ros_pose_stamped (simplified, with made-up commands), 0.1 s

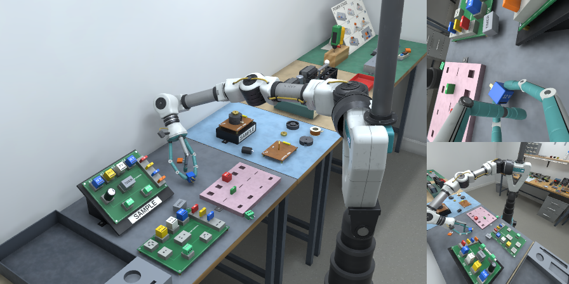R 582 -294 44, -39 57 -72, 41 -60 -69, 41, tips 0 41 170, 19 8 204, -18 7 204. Base. Camera 305 1233 1118, 10 -85 -52, -99 -11 -2
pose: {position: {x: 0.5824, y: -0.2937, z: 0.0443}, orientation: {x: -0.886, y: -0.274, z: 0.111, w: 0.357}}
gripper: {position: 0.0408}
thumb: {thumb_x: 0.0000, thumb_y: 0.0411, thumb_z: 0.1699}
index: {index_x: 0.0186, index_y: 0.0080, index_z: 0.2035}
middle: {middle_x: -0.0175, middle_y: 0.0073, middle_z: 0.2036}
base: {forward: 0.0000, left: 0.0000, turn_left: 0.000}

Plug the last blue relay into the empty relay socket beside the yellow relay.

pose: {position: {x: 0.5743, y: -0.2913, z: 0.0798}, orientation: {x: -0.917, y: -0.239, z: 0.080, w: 0.308}}
gripper: {position: 0.0257}
thumb: {thumb_x: 0.0000, thumb_y: 0.0413, thumb_z: 0.1698}
index: {index_x: 0.0054, index_y: 0.0058, index_z: 0.2004}
middle: {middle_x: -0.0047, middle_y: 0.0054, middle_z: 0.2002}
base: {forward: 0.0001, left: 0.0001, turn_left: 0.000}
